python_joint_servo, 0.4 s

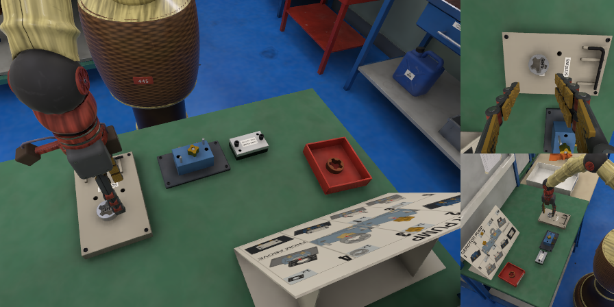R joints 1 30 27 85 1 38 -112, 649 -10 100, 1 1 -100, -94 -34 -1, 64. Torso joints 325. Base. Camera 953 166 619, -59 11 -80, 11 99 5
arm.servo_j([0.023, 0.522, 0.467, 1.480, 0.022, 0.663, -1.956])
arm.gripper.move(0.064)
torso.move(0.325)
base.move(0.000, 0.000, 0.000)

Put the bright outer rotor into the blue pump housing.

arm.servo_j([0.068, 0.545, 0.467, 1.460, -0.001, 0.656, -1.970])
